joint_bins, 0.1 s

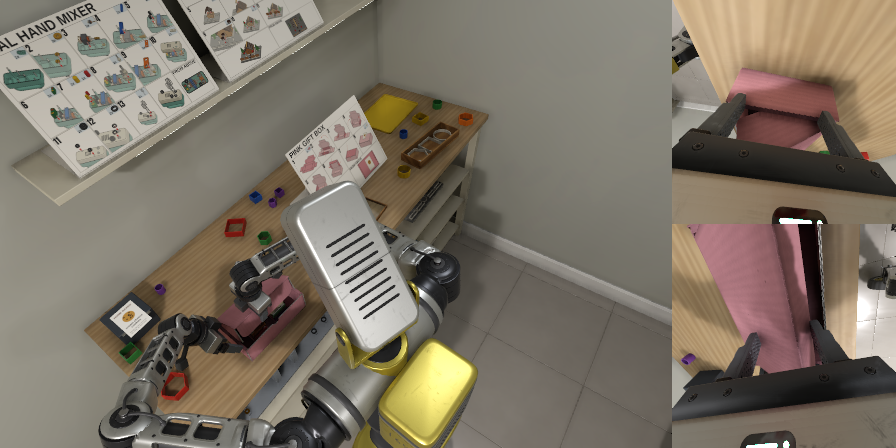R joints 82 9 -87 85 70 -88 -15, 474 28 119, 21 0 -98, -98 -3 -21, 66. L joints 96 39 -118 87 119 -49 -57, 493 131 79, 1 -43 -90, 100 0 1, 96. Torso joints 462. Base. Camera -178 262 1133, 50 -45 -74, -75 -66 -10

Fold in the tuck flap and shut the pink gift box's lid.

127 130 124 139 116 130 138 149 128 128 128 128 128 128 128 223 128 128 128 128
